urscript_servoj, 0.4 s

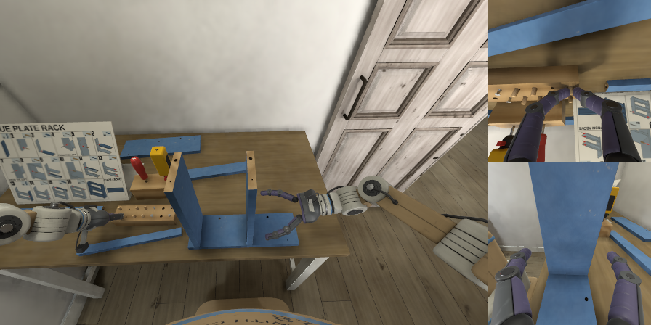R joints 35 31 -51 64 -58 35 98, 371 -82 132, 0 97 -24, 100 0 0, 124, tips 0 -71 146, 0 70 147. L joints 45 67 -82 99 -26 -30 10, 417 421 54, 50 0 -87, 1 100 0, 2, tips 0 13 145, 0 -6 146. Torso joints 606. Base. Camera 94 -2 674, 66 -2 -75, -4 -100 0
servoj([0.6092, 0.5394, -0.8879, 1.1246, -1.0107, 0.6110, 1.7131]) # right
rq_move(5) # right
set_thumb([0.000, -0.071, 0.146]) # right
set_index([0.000, 0.070, 0.147]) # right
servoj([0.7913, 1.1652, -1.4307, 1.7225, -0.4528, -0.5265, 0.1718]) # left
rq_move(251) # left
set_thumb([0.000, 0.013, 0.145]) # left
set_index([0.000, -0.006, 0.146]) # left
set_torso([0.606])
set_base([0.000, 0.000, 0.0000])

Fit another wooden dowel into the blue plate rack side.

servoj([0.6082, 0.5400, -0.8869, 1.1266, -1.0105, 0.6101, 1.7135]) # right
rq_move(4) # right
servoj([0.7987, 1.1730, -1.4242, 1.7364, -0.4751, -0.5303, 0.1835]) # left
rq_move(255) # left
set_thumb([0.000, 0.003, 0.141]) # left
set_index([0.000, 0.010, 0.138]) # left
set_base([0.000, 0.000, 0.0002])
